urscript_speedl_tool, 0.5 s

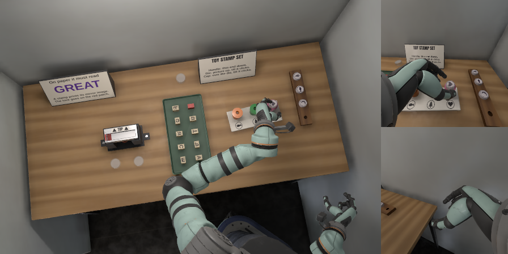R 422 1269 61, -12 71 70, 99 0 17, 32, tips 13 9 104, 12 70 106, 6 37 62. L 252 1298 350, 59 74 34, 55 -6 -84, 23, tips 12 -15 104, 12 -64 105, 6 -37 62. Base. Camera 2205, -2 98 22, 100 2 0

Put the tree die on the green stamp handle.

speedl(in_tool([0.000, 0.000, 0.000, 0.00, 0.00, 0.00]), a=5) # right
rq_move(153) # right
set_thumb([0.000, 0.000, 0.000]) # right
set_index([0.000, 0.000, 0.000]) # right
set_middle([0.000, 0.000, 0.000]) # right
speedl(in_tool([0.097, -0.082, 0.149, 0.13, 0.01, -0.09]), a=5) # left
rq_move(146) # left
set_thumb([0.002, 0.011, -0.002]) # left
set_index([0.000, -0.010, 0.000]) # left
set_middle([0.000, 0.000, 0.000]) # left
set_base([0.000, 0.000, 0.000])
